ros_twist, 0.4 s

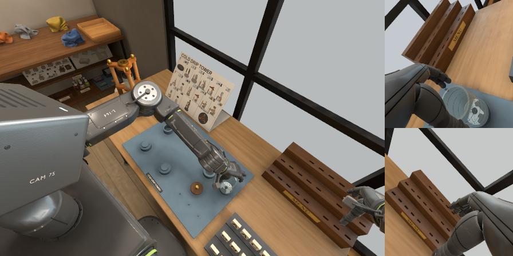R 519 -443 335, 0 0 -100, 100 0 0, 81, tips 13 -10 103, 18 89 104, 3 90 105, -11 90 102, -24 88 86. L 473 -151 120, 0 0 -100, -75 67 0, 72, tips 13 3 105, 20 -82 105, 5 -81 105, -8 -34 55, -18 -32 50. Base. Camera 142 -205 820, 48 39 -78, 66 -75 3

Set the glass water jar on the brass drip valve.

right_twist: {linear: {x: 0.000, y: 0.000, z: 0.000}, angular: {x: 0.00, y: 0.00, z: 0.00}}
right_gripper: {position: 0.081}
right_thumb: {thumb_x: 0.000, thumb_y: 0.000, thumb_z: 0.000}
right_index: {index_x: 0.000, index_y: 0.000, index_z: 0.000}
right_middle: {middle_x: 0.000, middle_y: 0.000, middle_z: 0.000}
right_ring: {ring_x: 0.000, ring_y: 0.000, ring_z: 0.000}
right_little: {little_x: 0.000, little_y: 0.000, little_z: 0.000}
left_twist: {linear: {x: 0.000, y: 0.001, z: -0.034}, angular: {x: 0.00, y: 0.01, z: 0.00}}
left_gripper: {position: 0.072}
left_thumb: {thumb_x: 0.000, thumb_y: 0.000, thumb_z: 0.000}
left_index: {index_x: 0.000, index_y: 0.000, index_z: 0.000}
left_middle: {middle_x: 0.000, middle_y: 0.000, middle_z: 0.000}
left_ring: {ring_x: 0.000, ring_y: 0.000, ring_z: 0.000}
left_little: {little_x: 0.000, little_y: 0.000, little_z: 0.000}
cmd_vel: {linear: {x: 0.000, y: 0.000}, angular: {z: 0.000}}
